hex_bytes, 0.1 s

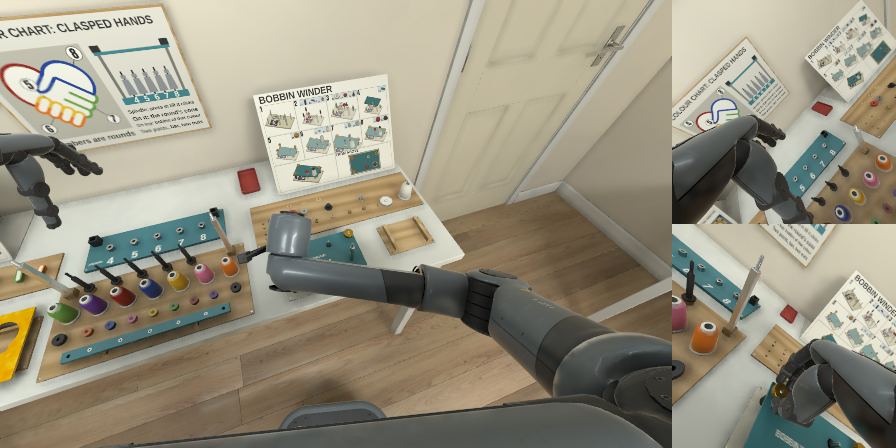R -130 578 374, 0 100 0, -32 0 95, 16, tips 17 31 123, 25 65 124, 6 62 124, -13 40 65. L -435 322 318, -1 100 0, 9 0 -100, 96, tips 17 13 122, 29 -106 123, 6 -107 125, -18 -107 121. Base. Head -5 52. Camera 646, 0 79 62, 100 0 0

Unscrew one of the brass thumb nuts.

7FA803803800800664FE480B8407D87FF7E47F28007E37EC7FF8017E9800800800800800800000800800800800800800800800800800800800800800800800800
